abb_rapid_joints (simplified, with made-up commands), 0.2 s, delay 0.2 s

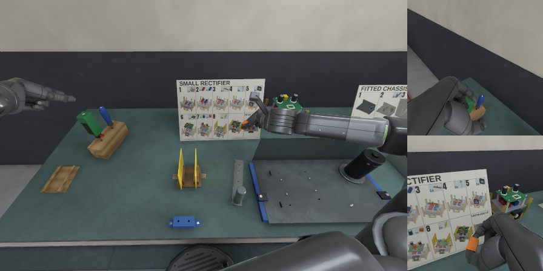R joints 78 74 -94 121 -150 61 -51, 484 -320 179, 44 37 -82, 64 -77 -1, 12, tips 15 28 124, 15 66 125, 7 45 63, -10 42 56, -22 42 51. L joints 115 65 -105 118 -129 59 -51, 536 256 382, 54 -54 -64, -71 -71 0, 21, tips 15 -22 124, 15 -73 126, 6 -44 74, -10 -41 66, -22 -39 60. Torso joints 387. Base. Head -16 47. Camera 59 -14 632, 66 -19 -73, -27 -96 0
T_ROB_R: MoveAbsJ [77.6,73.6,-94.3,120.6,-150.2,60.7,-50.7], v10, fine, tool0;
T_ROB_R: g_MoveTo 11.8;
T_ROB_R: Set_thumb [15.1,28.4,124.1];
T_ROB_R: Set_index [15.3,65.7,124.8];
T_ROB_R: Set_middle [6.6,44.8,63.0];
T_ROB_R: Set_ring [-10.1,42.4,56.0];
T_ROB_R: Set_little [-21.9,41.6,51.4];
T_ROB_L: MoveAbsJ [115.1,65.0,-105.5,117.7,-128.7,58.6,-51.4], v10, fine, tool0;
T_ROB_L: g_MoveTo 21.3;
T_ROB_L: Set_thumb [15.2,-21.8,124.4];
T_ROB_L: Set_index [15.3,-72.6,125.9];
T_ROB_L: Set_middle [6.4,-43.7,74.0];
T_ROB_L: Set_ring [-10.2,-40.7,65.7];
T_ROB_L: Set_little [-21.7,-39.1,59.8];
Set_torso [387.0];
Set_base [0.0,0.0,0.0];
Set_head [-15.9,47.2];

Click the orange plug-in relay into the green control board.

T_ROB_R: MoveAbsJ [76.7,74.7,-91.6,109.5,-147.5,62.5,-48.4], v300, fine, tool0;
T_ROB_R: g_MoveTo 0.0;
T_ROB_R: Set_thumb [17.2,47.4,118.3];
T_ROB_R: Set_index [18.0,47.5,119.1];
T_ROB_R: Set_middle [6.6,44.8,62.9];
T_ROB_R: Set_ring [-10.6,42.0,56.4];
T_ROB_R: Set_little [-21.3,40.8,51.7];
T_ROB_L: g_MoveTo 20.8;
T_ROB_L: Set_thumb [15.3,-21.9,124.4];
T_ROB_L: Set_index [15.3,-72.4,125.8];
T_ROB_L: Set_middle [6.3,-43.3,73.8];
T_ROB_L: Set_ring [-10.2,-40.7,65.4];
T_ROB_L: Set_little [-21.6,-39.4,59.4];
Set_base [0.0,-0.1,0.0];
Set_head [-15.8,47.1];
